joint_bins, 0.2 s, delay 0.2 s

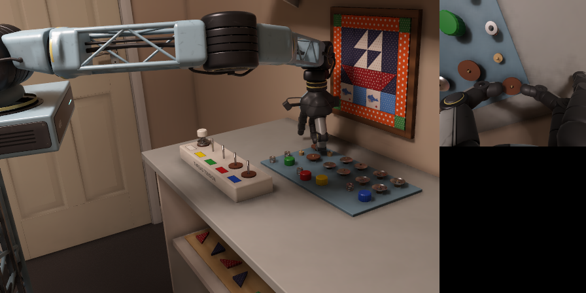R joints 18 89 75 70 -84 76 -29, 864 202 23, 0 0 -100, 18 98 0, 31, tips 0 -30 157, 30 119 162, 0 24 159, -30 119 162. Torso joints 572. Base. Camera 351 -1066 541, 15 93 -35, 98 -19 -8

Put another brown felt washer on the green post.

130 128 134 131 125 133 130 27 128 129 128 128 124 130 128 126 128 128 124 130 135 128 128 128
